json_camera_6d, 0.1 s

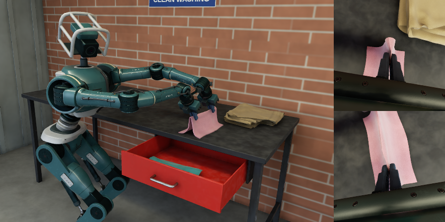R 150 34 1583, 34 67 66, 77 20 -61, 5. L 264 -5 1721, 35 67 65, 77 20 -61, 5. Base. Camera 1377, 3 -96 -29
{"right": {"position": [0.150, 0.034, 1.583], "rotation": [0.536, -0.716, 0.448, 0.771, 0.198, -0.606], "gripper": 0.005}, "left": {"position": [0.264, -0.005, 1.721], "rotation": [0.537, -0.714, 0.449, 0.769, 0.197, -0.608], "gripper": 0.005}, "base": [0.000, 0.000, 0.000]}

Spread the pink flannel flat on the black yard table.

{"right": {"position": [0.150, 0.017, 1.577], "rotation": [0.528, -0.721, 0.449, 0.771, 0.185, -0.609], "gripper": 0.000}, "left": {"position": [0.264, -0.023, 1.715], "rotation": [0.530, -0.718, 0.451, 0.769, 0.184, -0.612], "gripper": 0.000}, "base": [0.000, 0.000, 0.000]}
